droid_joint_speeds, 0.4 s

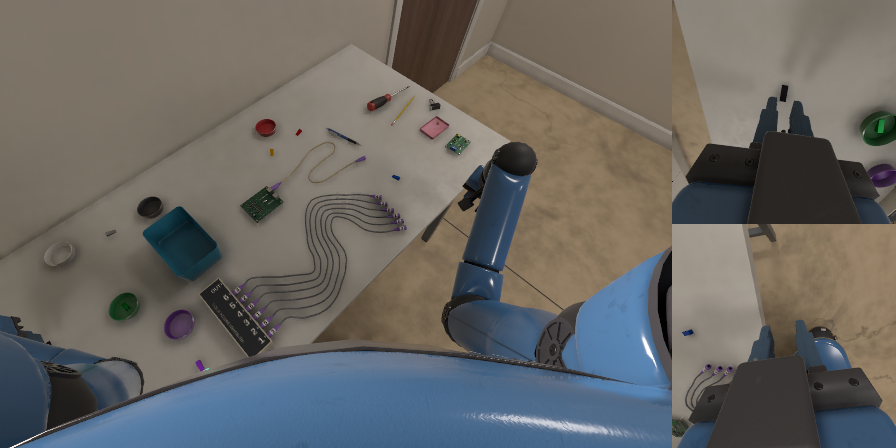R joints 26 12 104 0 -104 22, 494 -413 99, 18 -9 -98, -74 -67 -8, 30. L joints 70 19 87 3 -102 -35, 256 664 58, 7 4 -100, 56 -83 0, 19. Torso joints 695. Base. Head -6 62. Camera 94 -7 802, 47 -5 -88, -10 -99 0

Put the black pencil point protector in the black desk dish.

[0.00, 0.00, 0.00, 0.00, 0.00, 0.00, 0.68, 0.00, -0.02, -0.25, -0.01, 0.27, 0.01, 0.68, 0.000, 0.000, 0.000, 0.000, 0.00, 0.00]
